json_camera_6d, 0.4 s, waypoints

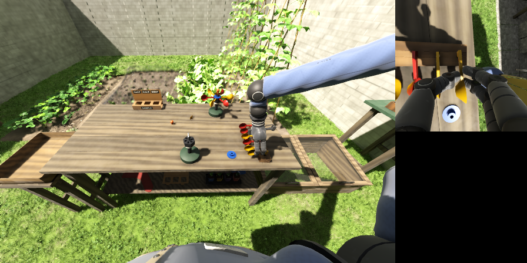R 348 110 757, 24 82 52, -13 56 -82, 0, tips 0 -12 176, 15 11 178, -15 11 178. Base. Camera 1508, 0 -72 -70
{"arm": {"position": [0.348, 0.110, 0.757], "rotation": [0.963, -0.129, -0.236, -0.127, 0.555, -0.822], "gripper": 0.000, "thumb": [0.000, -0.012, 0.176], "index": [0.015, 0.011, 0.178], "middle": [-0.015, 0.011, 0.178]}, "base": [0.000, 0.000, 0.000]}

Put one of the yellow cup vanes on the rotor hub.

{"arm": {"position": [0.229, 0.051, 0.700], "rotation": [0.966, -0.178, -0.188, -0.057, 0.564, -0.824], "gripper": 0.000, "thumb": [0.000, 0.001, 0.170], "index": [0.015, 0.002, 0.174], "middle": [-0.015, 0.000, 0.174]}, "base": [0.000, 0.000, 0.000]}
